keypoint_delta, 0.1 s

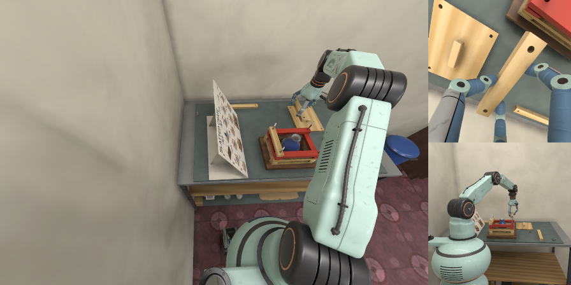R 460 581 591, 0 100 1, -100 0 -3, 57, tips 0 -13 146, 41 25 147, -42 26 147. Base. Camera 737, 0 84 54, 100 0 0

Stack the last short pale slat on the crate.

R500447485485500497515500498t500505497i500496500m500496500 B500500500
